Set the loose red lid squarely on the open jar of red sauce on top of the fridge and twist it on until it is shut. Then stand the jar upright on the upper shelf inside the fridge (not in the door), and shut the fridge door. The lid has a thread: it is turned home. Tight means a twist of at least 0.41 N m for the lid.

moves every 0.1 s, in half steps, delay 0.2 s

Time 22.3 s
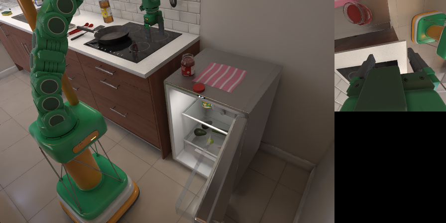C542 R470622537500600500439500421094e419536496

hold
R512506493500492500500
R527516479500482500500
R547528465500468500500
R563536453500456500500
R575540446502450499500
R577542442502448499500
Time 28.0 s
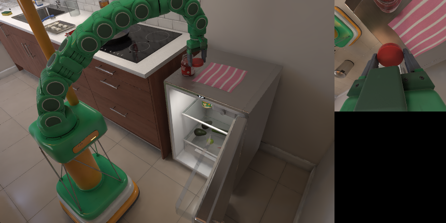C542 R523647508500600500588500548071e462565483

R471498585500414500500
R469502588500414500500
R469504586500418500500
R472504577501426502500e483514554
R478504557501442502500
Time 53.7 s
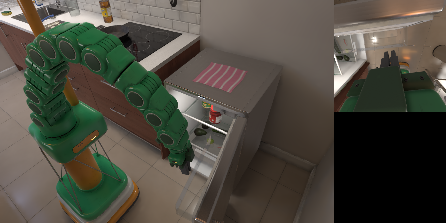C542 R503681364515599493458500409007e448568389

R583494455501502502500
R582496454500502500500
R578504459
R571506463
R565508464
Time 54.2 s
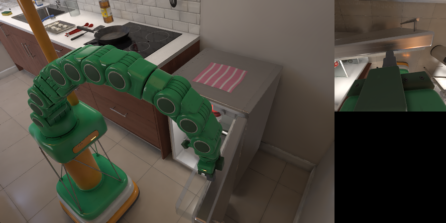C542 R524678352509600496457500410000e464580381

R554530470
R541560478500500500500
R519586489
R502590496501500502500
R496576500
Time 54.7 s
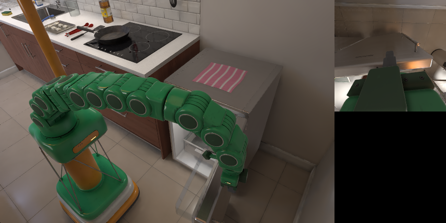C542 R541687344508600496457500410000e476603373

R494554501500500500500
R498530501
R500512500
hold
hold
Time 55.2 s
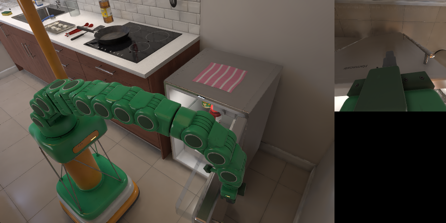C542 R540701344507600497457500410000e477610372

R480502510501500506500
R460502519503500510500
R445502528505500509500
R438498532504500507500
R428500540
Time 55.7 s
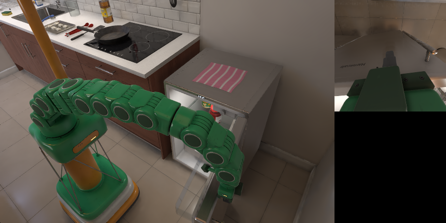C542 R536703346504600498457500410000e477608373

R427498541502500503500
R422498549502498503500
R420496557
R418498565500496500500
R417498572500494500500
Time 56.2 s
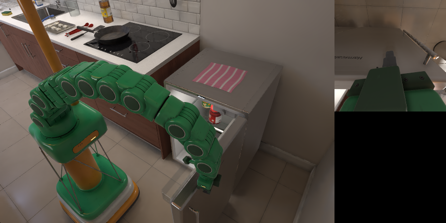C542 R517703356500600500457500410000e468594379

R420498577501492502500
R425498582501492502500
R431500587501490502500
R436498592500488500500
R442500595500486500500
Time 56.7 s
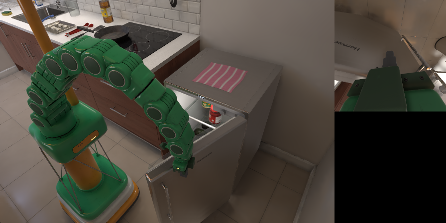C542 R496703376500600500462500408000e458582392

R449498598501484502500
R454500602501484502500
R462500604500482500500
R464498608501480502500
R475496608501478502500
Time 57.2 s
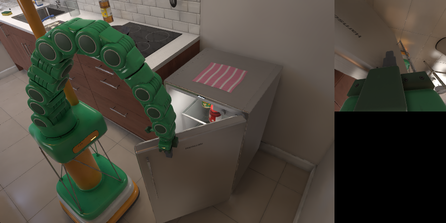C542 R480703405500600499476499403000e451575416

R479500610501476502500
R485502611502476499500
R492500612502476499500
R501500611501476502500
R507500610501476502500
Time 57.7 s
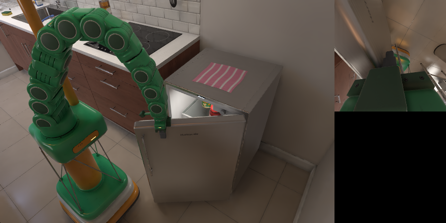C542 R474703431500600499495499400000e449573435

R514500610502476499500
R520500609502476499500
R527500607502478499500
R530500601502480499500
R533498590502484499500
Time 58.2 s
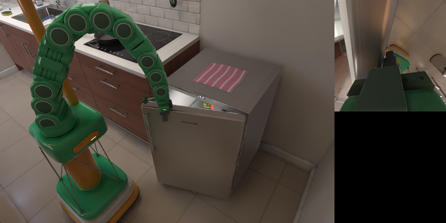C542 R477703460500600499517499401000e449574459

R533498576502488499500
R529500560501490502500
R526500547502492499500
R521500539502494499500
R514500527
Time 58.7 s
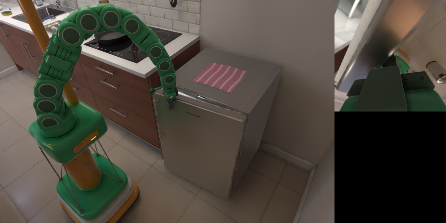C542 R485703483499600499531499405000e452577475

R508500514500498500500
hold
hold
hold
R500498500
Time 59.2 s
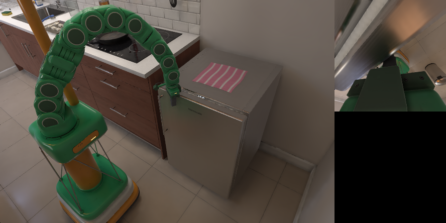C542 R488703489500600499534500406000e453579479

hold
R500498500
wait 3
R489488486
R478478471500500500512
R469462460
R465450456501500502540
R469432460501500502538
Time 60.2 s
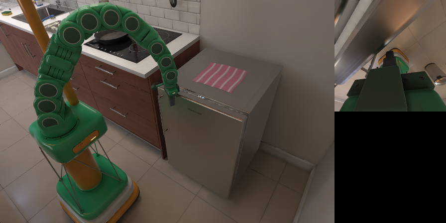C542 R485698484500600500534500406011e450573475

R477418469498500501540
R480420475498500501540
R484428477500500500540
R487446482
R488464488
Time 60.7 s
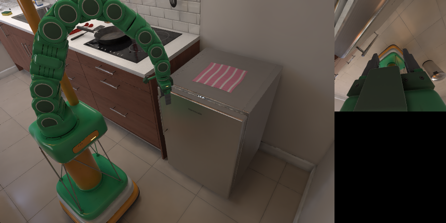C542 R479680476501600500534500406076e440560468

R494482494
R499494498
hold
hold
hold
